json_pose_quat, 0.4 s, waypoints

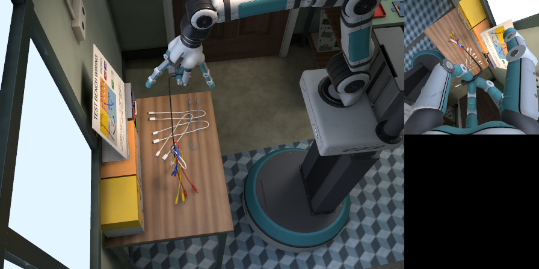R 626 47 1430, 29 3 -96, 9 -100 0, 7, tips 0 -10 132, 89 -29 145, 7 10 133, -6 9 132, -100 -32 140. Base. Camera 628 781 2360, -5 -49 -87, -99 11 0
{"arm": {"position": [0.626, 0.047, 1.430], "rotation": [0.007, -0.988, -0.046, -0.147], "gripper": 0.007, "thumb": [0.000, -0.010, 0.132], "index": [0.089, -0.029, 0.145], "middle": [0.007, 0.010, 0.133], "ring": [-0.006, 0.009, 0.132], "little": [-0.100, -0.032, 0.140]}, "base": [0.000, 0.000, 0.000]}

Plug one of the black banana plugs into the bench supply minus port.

{"arm": {"position": [0.600, 0.055, 1.478], "rotation": [0.011, -0.986, -0.045, -0.159], "gripper": 0.000, "thumb": [0.000, 0.002, 0.122], "middle": [-0.001, -0.001, 0.122], "ring": [0.000, 0.000, 0.123]}}
